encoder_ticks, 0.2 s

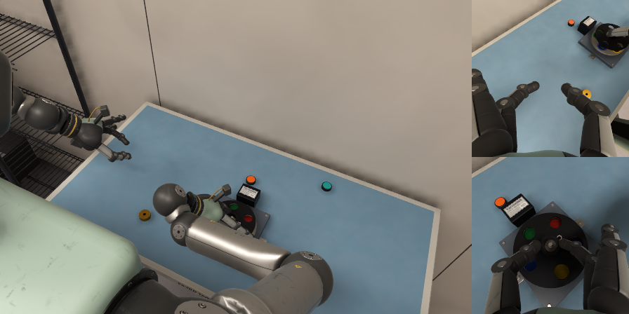R joints 48 19 -97 100 40 -111 173, 508 -79 65, 51 -43 -74, -62 -78 2, 28, tips 0 -24 144, 23 85 142, 0 22 146, -23 85 142. L joints 28 77 -46 118 -37 -4 157, 524 265 164, 48 -51 -71, -75 -67 -2, 36, tips 0 27 145, 23 -102 129, 0 -26 147, -23 -102 129. Torso joints 882. Base. Camera 13 -297 929, 61 26 -75, 43 -90 4
2598,2260,941,3191,2503,790,4021,28,0,-24,144,23,85,142,0,22,146,-23,85,142,2372,2925,1528,3386,1624,2005,3831,36,0,27,145,23,-102,129,0,-26,147,-23,-102,129,882,0,0,2048

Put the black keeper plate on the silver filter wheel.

2592,2259,939,3183,2504,798,4022,13,0,-10,139,23,86,142,0,0,137,-23,86,142,2372,2925,1528,3386,1624,2005,3831,36,0,27,145,23,-102,130,0,-26,147,-23,-102,129,882,0,0,2048
